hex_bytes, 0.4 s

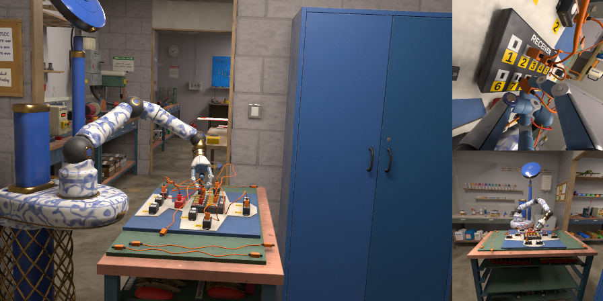R -77 450 1822, 16 75 -65, -11 -64 -76, 21, tips 0 27 100, 14 2 147, -14 1 147. Base. Camera 555, 1 15 99, 100 -4 0

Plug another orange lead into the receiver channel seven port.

7F87D68227BC78F7E6F54800800800800800800800800800800800800
